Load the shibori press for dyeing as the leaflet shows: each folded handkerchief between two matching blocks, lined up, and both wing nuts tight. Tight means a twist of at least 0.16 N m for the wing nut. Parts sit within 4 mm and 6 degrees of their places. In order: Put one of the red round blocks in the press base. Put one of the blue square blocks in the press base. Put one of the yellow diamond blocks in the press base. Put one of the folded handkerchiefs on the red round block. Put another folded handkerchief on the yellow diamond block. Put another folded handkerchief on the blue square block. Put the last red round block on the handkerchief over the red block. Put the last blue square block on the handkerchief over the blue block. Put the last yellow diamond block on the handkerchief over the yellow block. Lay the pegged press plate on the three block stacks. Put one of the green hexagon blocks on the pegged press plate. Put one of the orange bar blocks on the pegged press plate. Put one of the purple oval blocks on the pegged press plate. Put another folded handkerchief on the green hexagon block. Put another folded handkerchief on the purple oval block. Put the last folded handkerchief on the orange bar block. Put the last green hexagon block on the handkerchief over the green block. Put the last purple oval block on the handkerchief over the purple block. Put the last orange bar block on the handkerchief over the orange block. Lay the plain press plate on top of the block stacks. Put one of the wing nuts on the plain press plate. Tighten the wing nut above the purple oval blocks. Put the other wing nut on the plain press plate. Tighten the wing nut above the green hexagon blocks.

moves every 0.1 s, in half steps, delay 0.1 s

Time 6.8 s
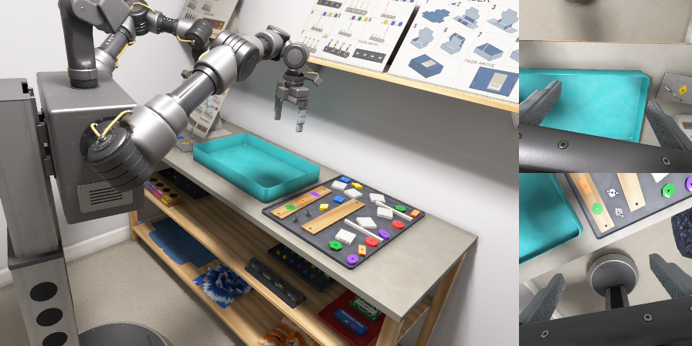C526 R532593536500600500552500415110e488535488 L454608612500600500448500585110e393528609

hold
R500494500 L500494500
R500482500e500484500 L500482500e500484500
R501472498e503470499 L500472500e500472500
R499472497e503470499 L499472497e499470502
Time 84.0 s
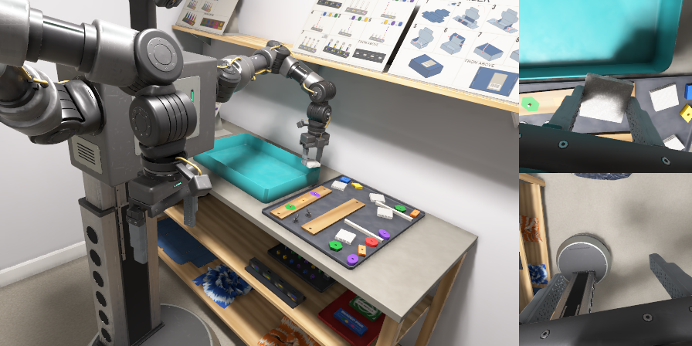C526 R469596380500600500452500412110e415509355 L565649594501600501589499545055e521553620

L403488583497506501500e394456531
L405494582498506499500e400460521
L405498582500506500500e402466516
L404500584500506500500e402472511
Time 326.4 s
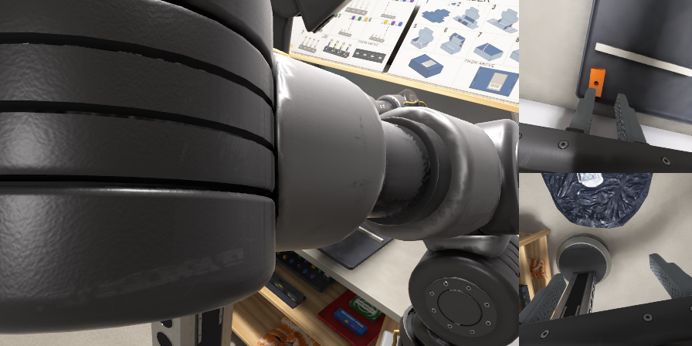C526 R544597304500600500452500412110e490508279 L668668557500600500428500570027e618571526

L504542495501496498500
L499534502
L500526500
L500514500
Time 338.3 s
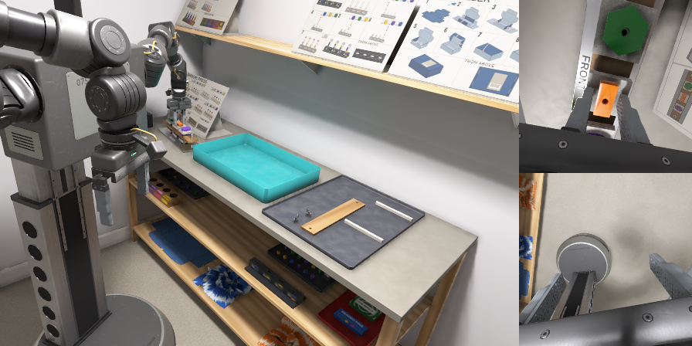C526 R444597404500600500474500404110e398508367 L412659703500600500582500557032e406547651

L501468498e489478495
L511450489e487458490
L529440473
L553448451500502500531
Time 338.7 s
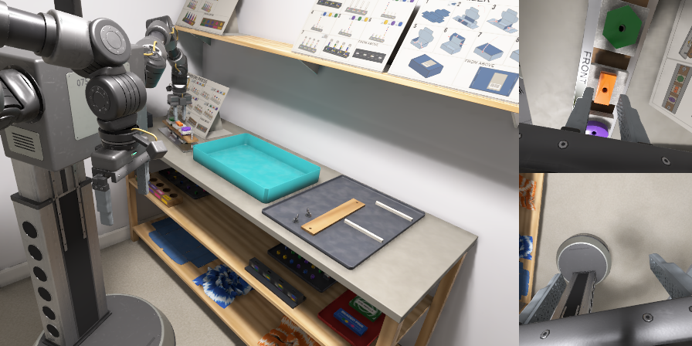C526 R444597404500600500474500404110e398508367 L414652701500600500582499557032e405542650

L579474429498508499500
L598492415498514499500
L604500411500518500500
L604502411500522500500
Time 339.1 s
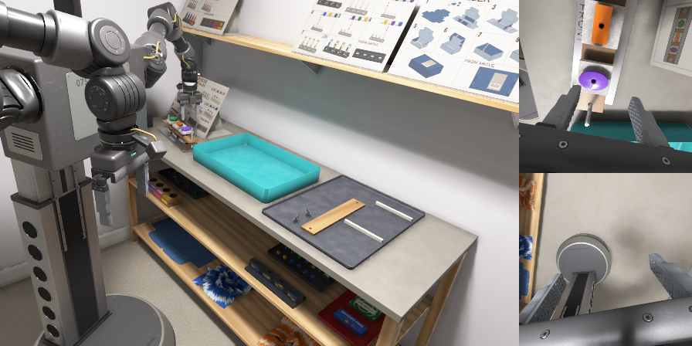C526 R444597404500600500474500404110e398508367 L431646686500600501586499551063e409530647

L601500410498524499500
L601500410498526499500
L601500410498528499500
L602500411500530500500
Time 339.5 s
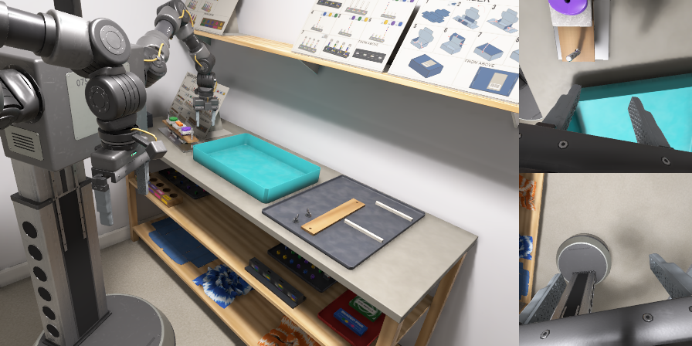C526 R444597404500600500474500404110e398508367 L452646667500600500594499534063e418526646

L602500412500530500500e554518501
L601500414500530500500e553526503
L602500412498532499500e560534501
L601500410498534499500e565546501
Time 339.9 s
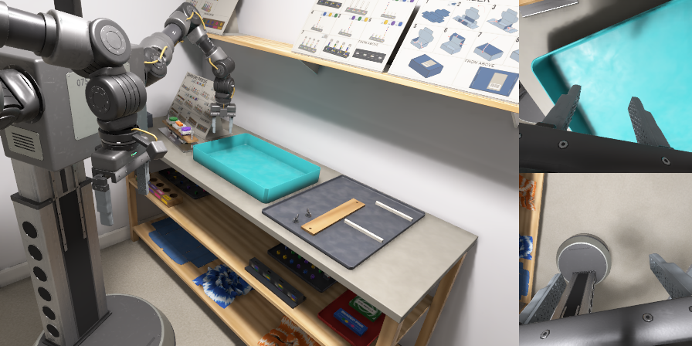C526 R444597404500600500474500404110e398508367 L474646648500600500599499512063e430529646

L600500412500532500500
L602500411500534500500
L602502412500534500500
L582500428500528500500
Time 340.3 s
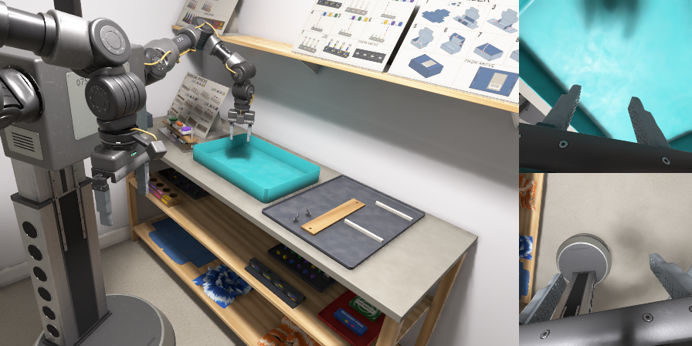C526 R444597404500600500474500404110e398508367 L495646629500600500599500487063e444541646

L548500457500516500500
L521500481
L512500488500504500500
L512498488500504500500
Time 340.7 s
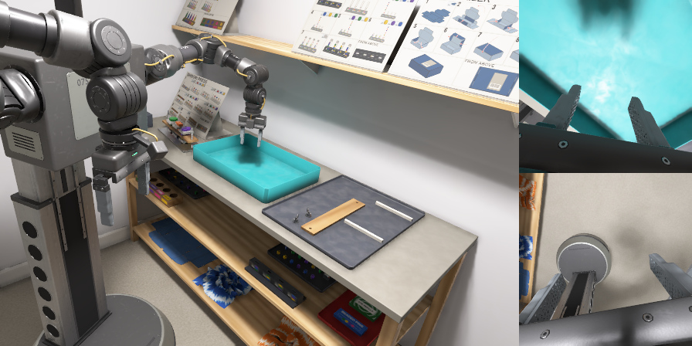C526 R445597404500600500474500404110e398508367 L505646621500600500597500477063e453554644

L514500488500504500500
L514502488501504498500
L514502488500506500500
L514500488
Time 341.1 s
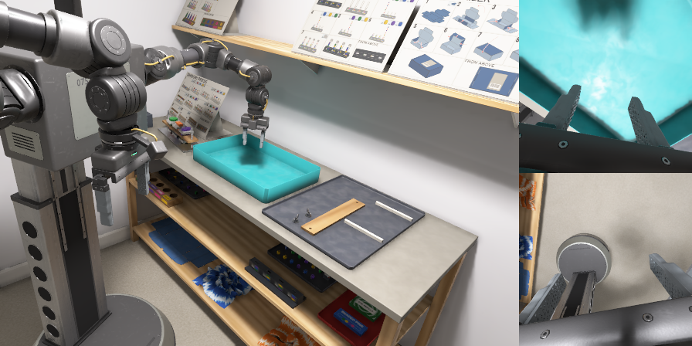C526 R445597404500600500474500404110e398508367 L507647618500600500596500473063e456559643

L514500488500504500500
L514500488501504498500
L514500488500504500500
L512502488500504500500
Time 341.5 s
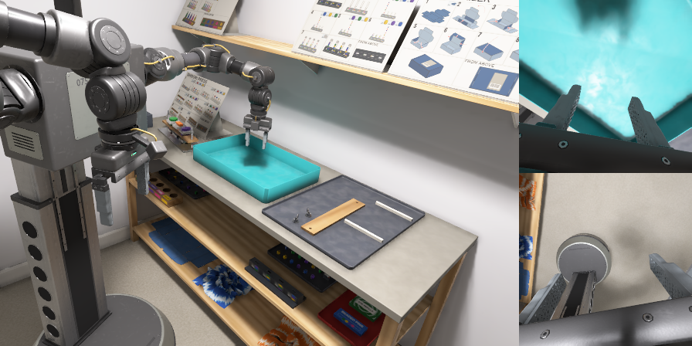C526 R444597404500600500474500404110e398508367 L510647616500600500595500470063e458563642

Re498500499 L512502486500504500500e514510493
L514500488500506500500e516500492
L523500481500508500500e524502488
Re499500502 L531504472500510500500e537502479
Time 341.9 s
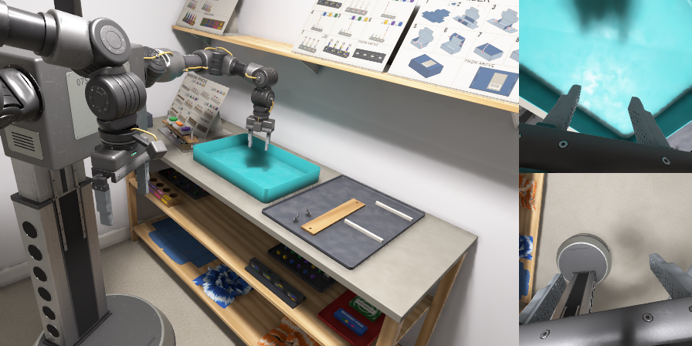C526 R444596404500600500474500404110e398508367 L513647613500600500594500467063e461566640

L541504463500512500500e544504473
L547502461501514498500e550500469
L547506459500514500500e552502463
L563510442500520500500e571502445
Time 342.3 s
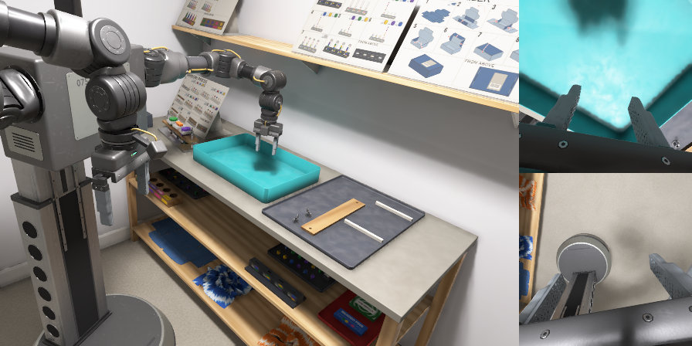C526 R445597404500600500474500404110e398508367 L522648605500600500591500458063e470566635

L587516421500526500500e588494420
L600516412501526498500e595480403
L600516412501526498500e593474391
L602516411501524498500e589478375
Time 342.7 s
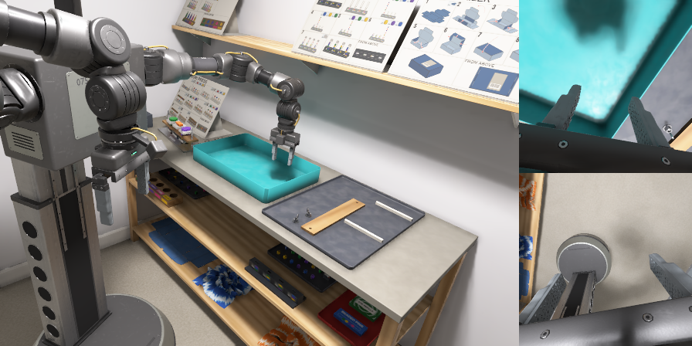C526 R445597404500600500474500404110e398508367 L540651589500600500582500443063e487565619

L602514412501522498500e582494361
L598516415501520498500e568512348
L587518421500516500500e553522336
L567516439500510500500e538528353
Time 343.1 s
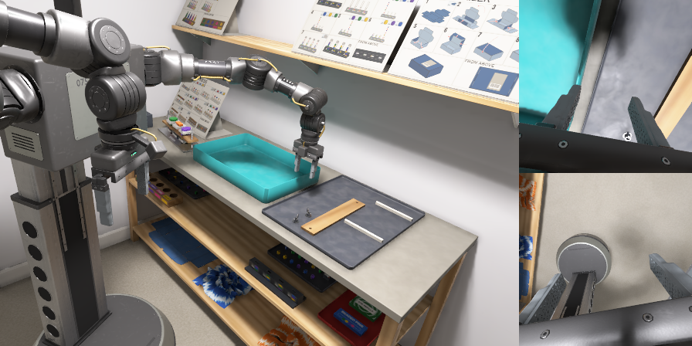C526 R444597404500600500474500404110e398508367 L561654571500600500572500431063e504563589

L546510457501504498500
L524506480
hold
hold
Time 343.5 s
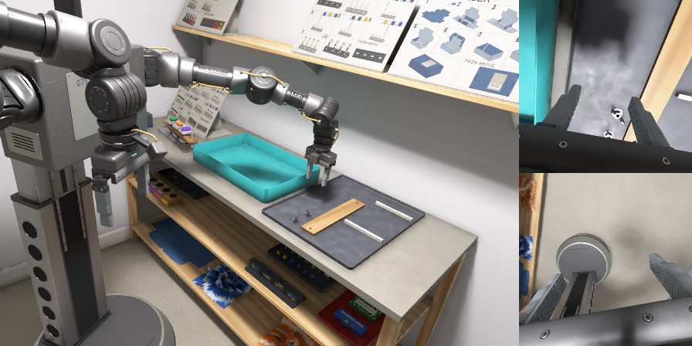C526 R445597404500600500474500404110e398508367 L569656563500600500570500428063e508569564

hold
hold
hold
hold
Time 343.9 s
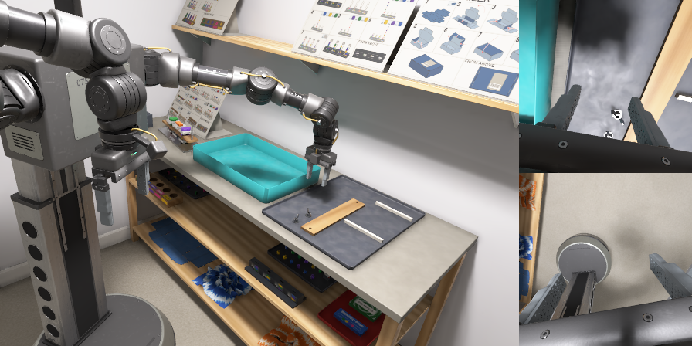C526 R445597404500600500474500404110e398508367 L569656563500600500570500429063e508569564

hold
hold
hold
B501500502
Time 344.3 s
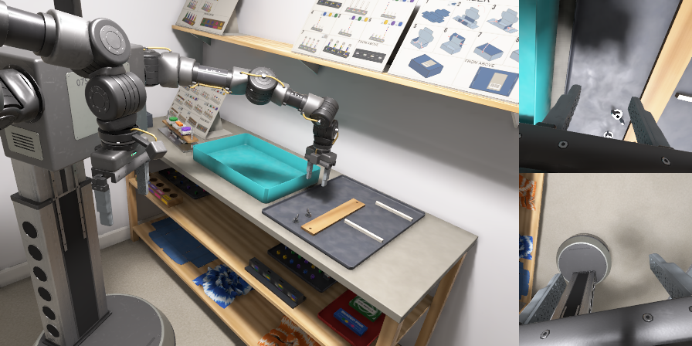C526 R444597404500600500474500404110e398508367 L569656563500600500570500429063e508569564

B503500509
B505500520
B508500531
L500502504 B512500542
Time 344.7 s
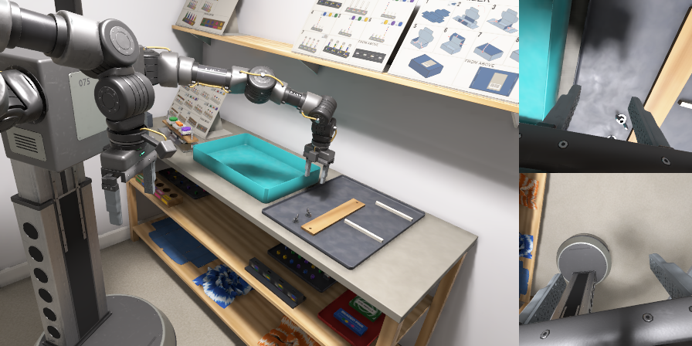C526 R449597406500600500477500403110e402508368 L568656570500600500573500431063e508569567

R505500504 B515501551
L501502503 B517501559
B519501565
L499500502 B521501570
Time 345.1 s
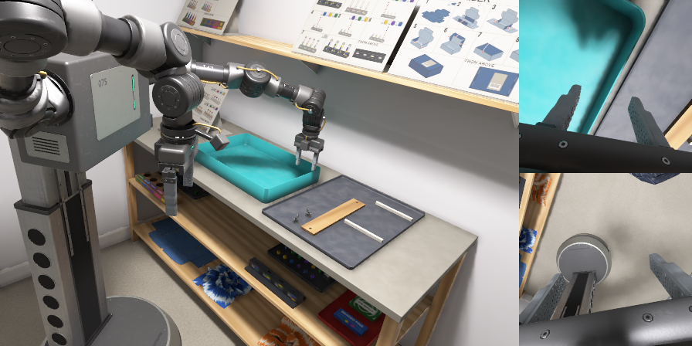C526 R471597418500600500493500400110e429508372 L561656599500600500583500444063e503569585

R499498502 B522502576
L498500504 B523502580
B523502580
B523502578
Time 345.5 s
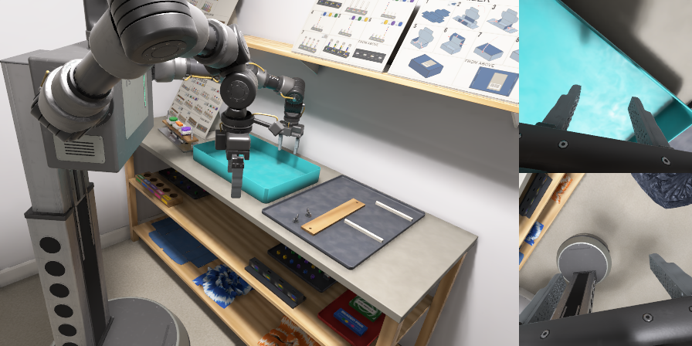C526 R498597440500600500516500401110e466508385 L544656637500600500593500464063e490569610

B522502575
B521502573
R498500499 B519502567
B517501561
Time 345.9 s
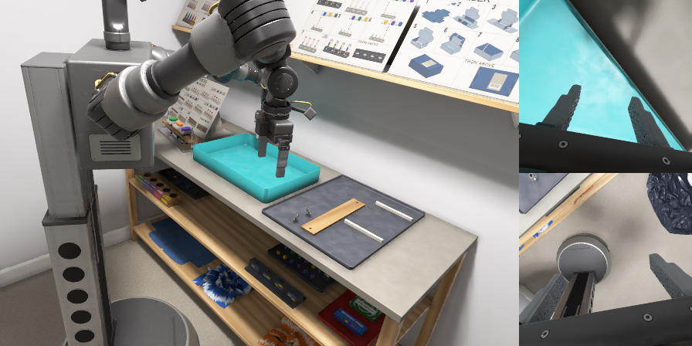C526 R518597468500600500538500408110e500508407 L519656670500600500599500486063e472569632

L500498500 B515501552
L502498496 B513501544
B510501536
R500500496 B507501524
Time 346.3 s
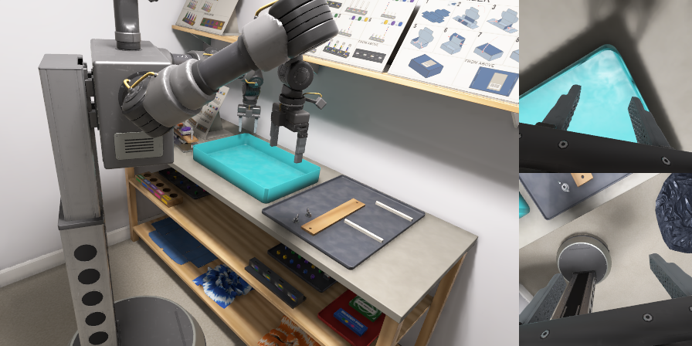C526 R528597488500600500552500414110e521508427 L498656688500600500600500501063e457569644

L501498498 B504501513
L503496497 B501501502
R500500496 B499501491
B499501480
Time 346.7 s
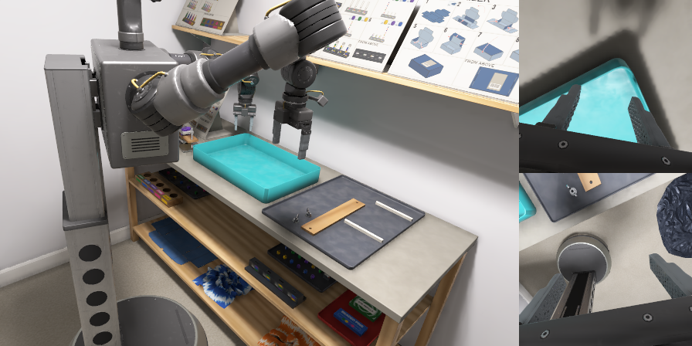C526 R529597492500600500554500416110e526508433 L495656691500600500600500504063e453569646

B500501469
R501500498 L503500497 B500501458
R502500496 B500501449
R500500496 B500501441
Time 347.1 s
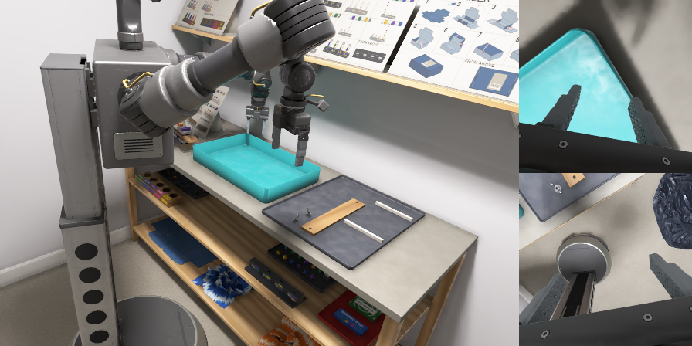C526 R527597479500600500545500411110e519508422 L514656681500600500600500494063e465569641

B500501433
L501498498500502500500 B500501428
R499500497 L501498498 B501501424
B501501421
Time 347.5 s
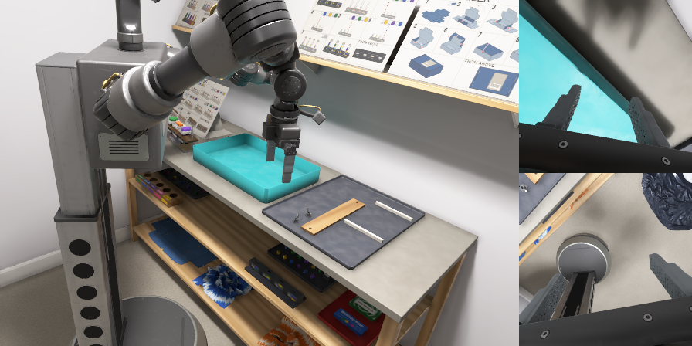C526 R519597455500600500526500403110e500508402 L547656655500600500596500473063e491570627

B501501420
B500501420
B501501421
B501501425
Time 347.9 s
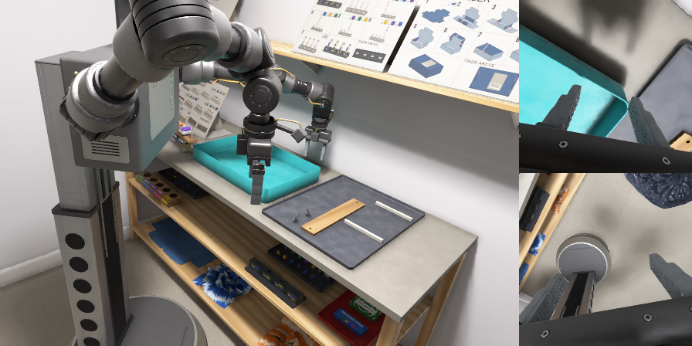C526 R504597429500600500502500400110e473508382 L579656617500600500587500451063e517570603

B501501430
B501501435
B501501444
L499500502 B501501452
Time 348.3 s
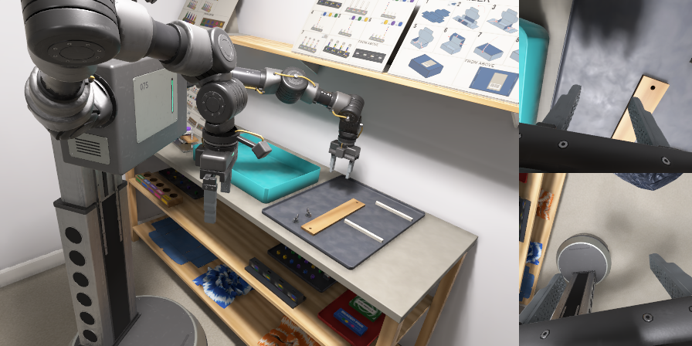C526 R486597411500600500482500402110e445508371 L598656579500600500575500434063e535570577

R500498504 L498500504 B501501461
B501501471
B500501482
L500502504 B500501492
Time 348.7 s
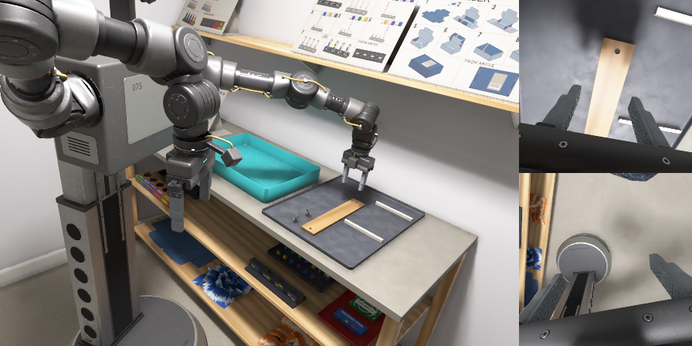C526 R475597403500600500471500404110e429508367 L604656559500600500568500426063e543569562

R501500503 L500500504
hold
R502500501
hold
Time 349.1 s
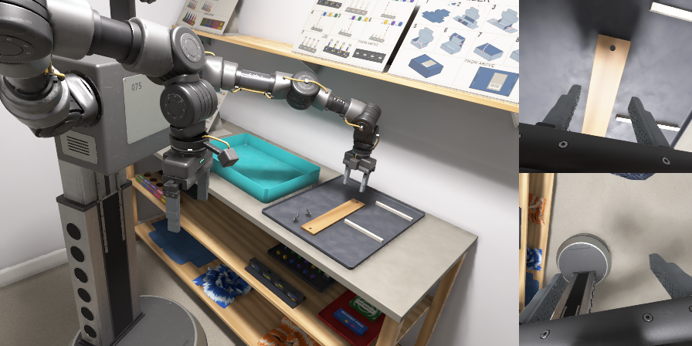C526 R475597403500600500471500404110e427508367 L605656558500600500567500426063e544569560

hold
hold
hold
hold
L482516490498500499483 B500500500
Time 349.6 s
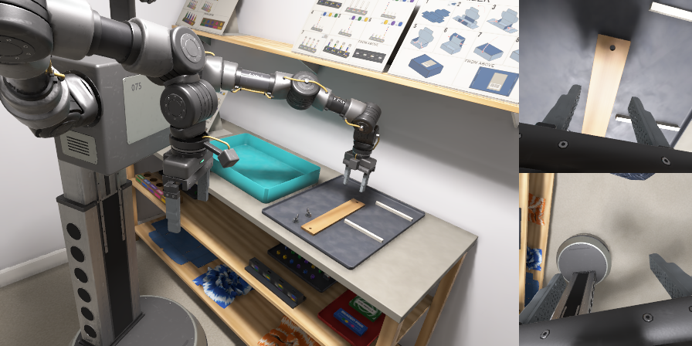C526 R475597403500600500471500404110e427508367 L605656558500600500567500426063e544569560

L464530478497502497500
L444542468497504497500
L429554457495506496500
L428560455495506496500
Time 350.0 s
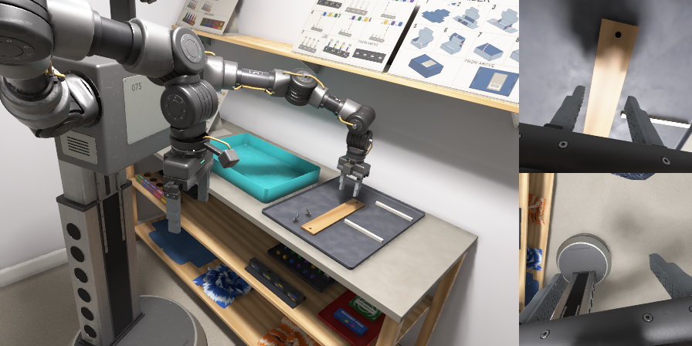C526 R475597403500600500471500404110e427508367 L598662554502600499566498425047e542569573

L437556459494506498500
L459546474
L479540489
L493528497498500499500
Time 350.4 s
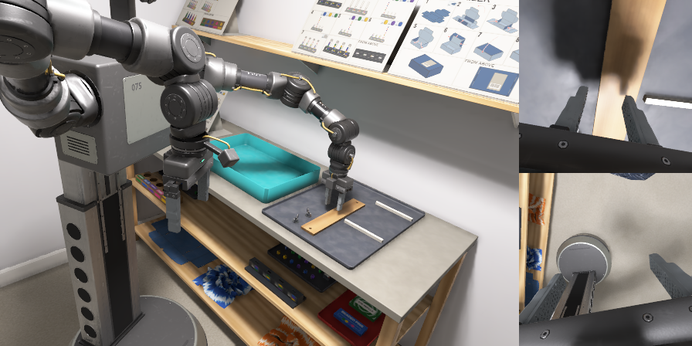C526 R475597403500600500471500404110e427508367 L585673546504600496563494423046e540575582

L498518499
L500510500
L500504500
L492502503
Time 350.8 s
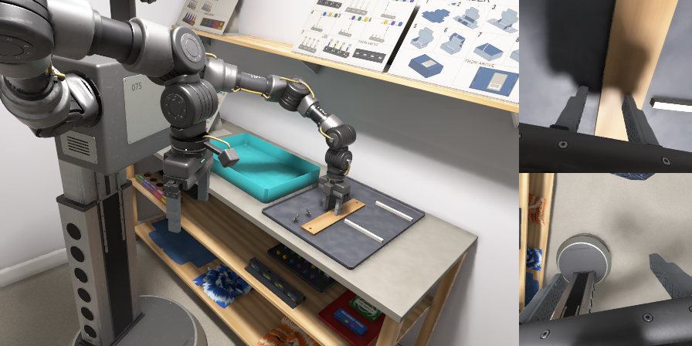C526 R475597403500600500471500404110e427508367 L584677546504600495563494423046e539578582

L486502507
L482502512
L484502513
L490502509
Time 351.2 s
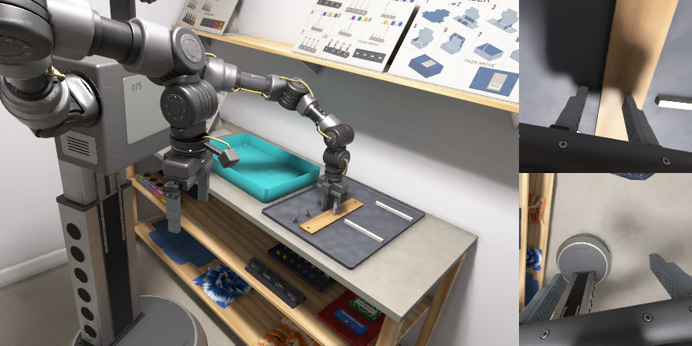C526 R475597403500600500471500404110e427508367 L582677547504600495563493423046e539577585

L497498503
L499482502
L502462501502500501524
L502452501
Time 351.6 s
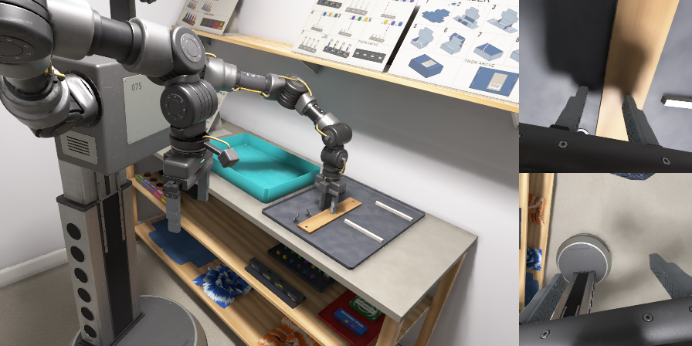C526 R475597403500600500471500404110e427508367 L581676548504600495563493423046e538576587

L507454503
L532468518501498503500
L560484534503494503500
L575496542505492504500
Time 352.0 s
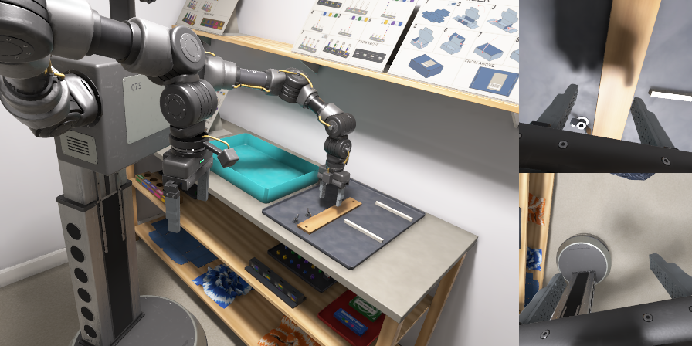C526 R475597403500600500471500404110e427508367 L584667550504600496564494423070e539572587

L580502547505492504500e521504409
L570502540505494504500e516514394
L553496529504496502500e509532395
L529494514e501530429
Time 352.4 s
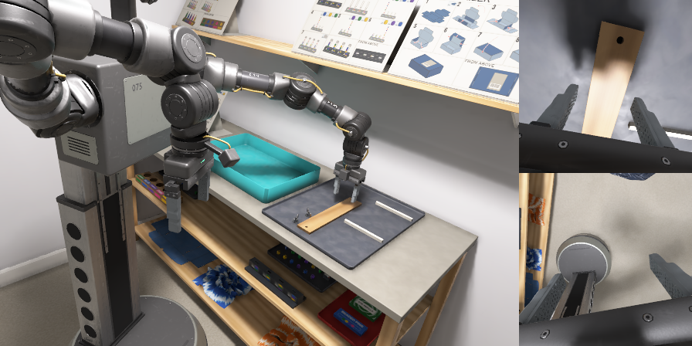C526 R475597403500600500471500404110e427508367 L600667559500600499568499427070e543573569

Le498514469
L501502503503500499500
hold
hold
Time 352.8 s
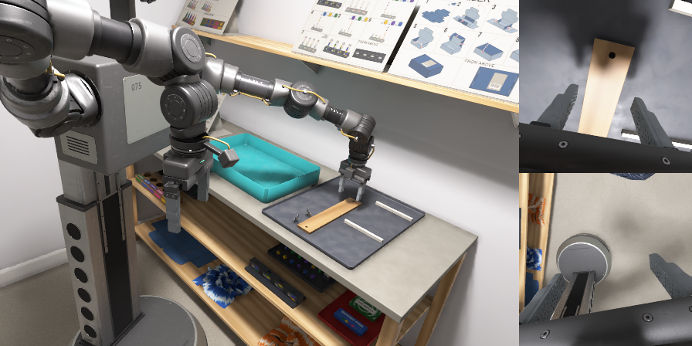C526 R475597403500600500471500404110e427508367 L603667561500600500569500427070e543577560

hold
L483504484
L464508468
L444510448
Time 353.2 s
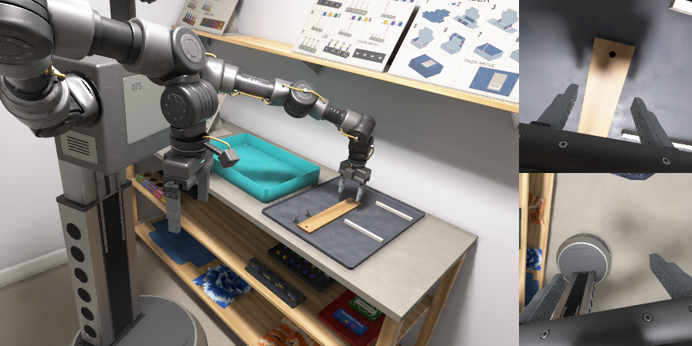C526 R475597402500600500471500404110e427508367 L602667559500600500569500427070e543576562

L429512436
L431514437
L445518449
L467528469
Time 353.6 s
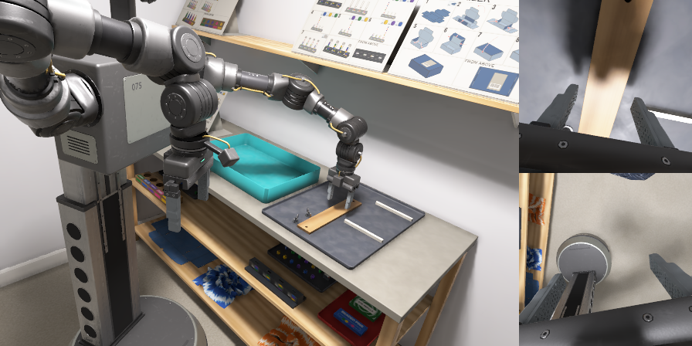C526 R475597403500600500471500404110e427508367 L589670547501600501569500427070e541574575

L488538488
L498538499
L499530502
L500518500
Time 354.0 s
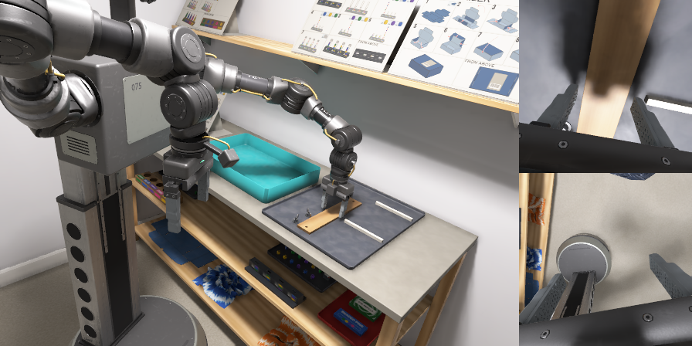C526 R475597403500600500471500404110e427508367 L585677543500600500569500427070e541578574

hold
hold
L497500501500500500481
L499500502
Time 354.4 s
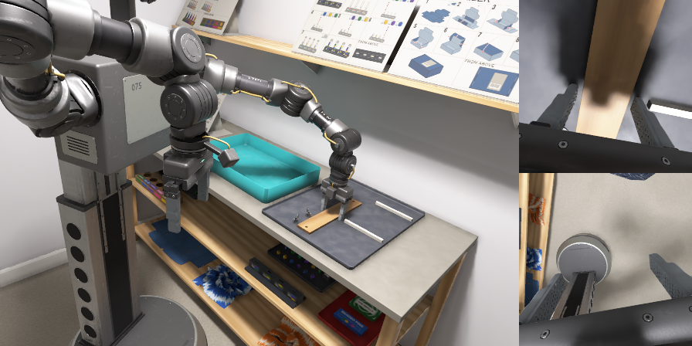C526 R475597403500600500471500404110e427508367 L585679543500600500569500427070e541580573

hold
hold
hold
hold
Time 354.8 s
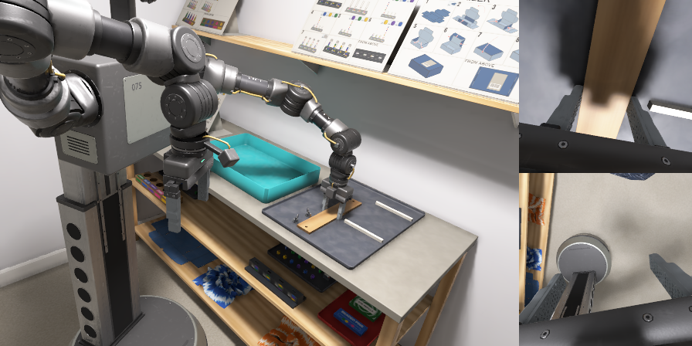C526 R475597403500600500471500404110e427508367 L585679544500600500569500427058e541580574

L500498500500500500492
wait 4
L499498497
hold
hold
hold
L500478500
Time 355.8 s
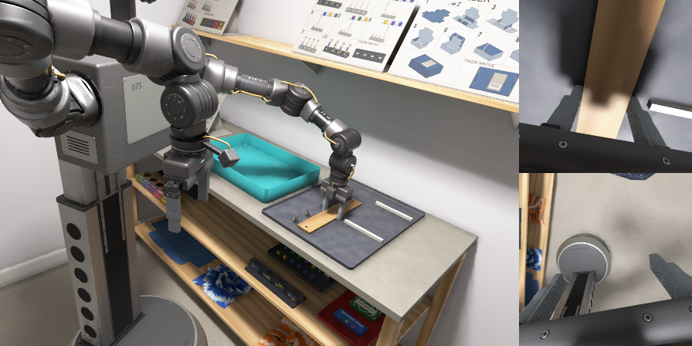C526 R475597403500600500471500404110e427508367 L585679543500600500569500427057e541580573

L499452502
L496416505
L488394512
L477382525500498500500e491416559
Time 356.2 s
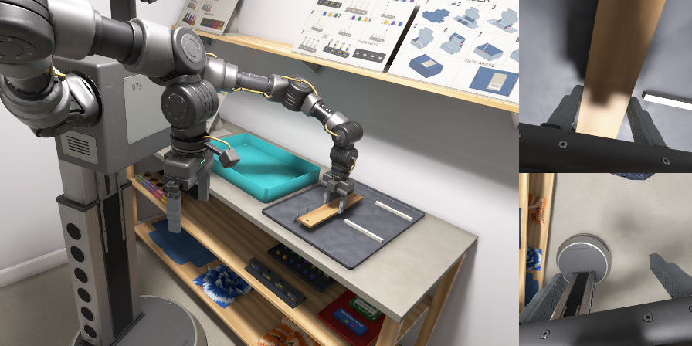C526 R475597403500600500471500404110e427508367 L585670544500600500569500427057e541574577

Re498500499 L458392543500494500500e481406572
L435426566499488502500e465432594
L418460583499484502500e450476609
L409484594499482502500
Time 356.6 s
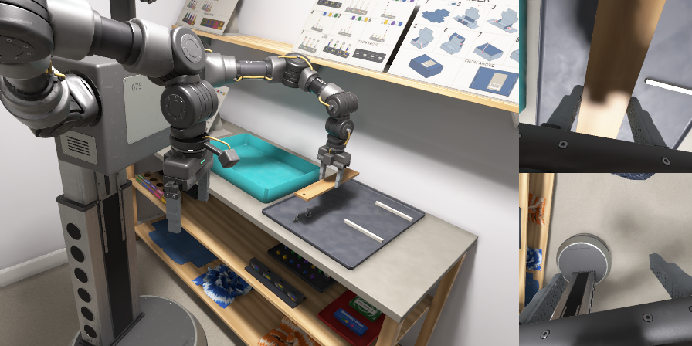C526 R475597402500600500471500404110e427508367 L577648552501600500572499430057e537558593

L406496600499480502500
L407498598499476502500
L405500597501474503500
L406500595501474503500
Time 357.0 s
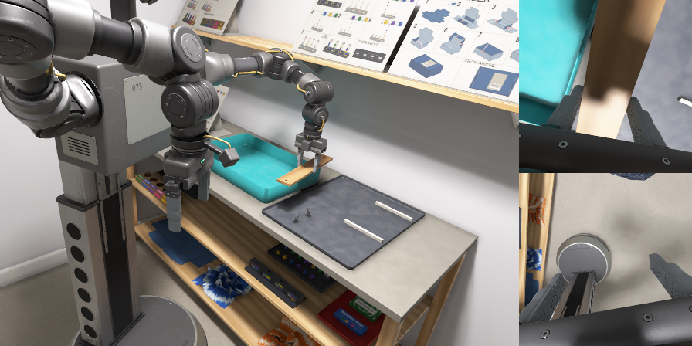C526 R475597403500600500471500404110e427508367 L557646573501600500581499442057e522559618

L407500593499474502500
L407500598499470502500
L405500597499470502500
L406500595500470500500
